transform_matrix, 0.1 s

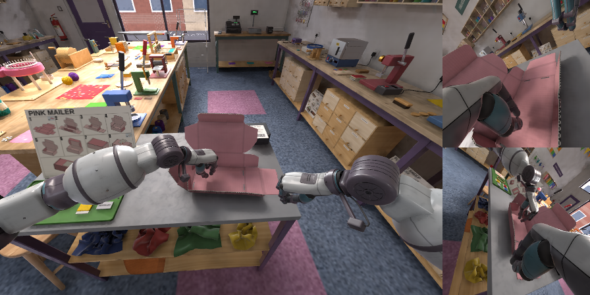R 498 -229 96, 17 -4 -98, 51 86 5, 0, tips 20 56 151, 30 65 155, 7 61 153. L 657 55 41, 13 -6 -99, -60 79 -12, 0, tips 21 -45 153, 25 -70 155, 8 -54 93. Base. Head 0 42. Camera 198 0 604, 74 0 -67, 0 -100 0
right matrix: -0.841 0.515 0.169 0.498 0.516 0.856 -0.042 -0.229 -0.166 0.052 -0.985 0.096; gripper: 0.000; thumb: 0.020 0.056 0.151; index: 0.030 0.065 0.155; middle: 0.007 0.061 0.153
left matrix: -0.790 -0.600 0.128 0.657 -0.610 0.791 -0.056 0.055 -0.068 -0.122 -0.990 0.041; gripper: 0.000; thumb: 0.021 -0.045 0.153; index: 0.025 -0.070 0.155; middle: 0.008 -0.054 0.093
base: 0.000 0.000 0.000
head: 0.000 0.733

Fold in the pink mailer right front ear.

right matrix: -0.841 0.515 0.169 0.498 0.516 0.856 -0.042 -0.229 -0.166 0.052 -0.985 0.095; gripper: 0.001; thumb: 0.025 0.081 0.139; index: 0.029 0.042 0.144; middle: 0.007 0.053 0.149
left matrix: -0.790 -0.600 0.130 0.656 -0.610 0.791 -0.056 0.055 -0.070 -0.123 -0.990 0.026; thumb: 0.021 -0.049 0.153; index: 0.025 -0.065 0.155; middle: 0.008 -0.055 0.093
base: 0.000 0.000 0.001
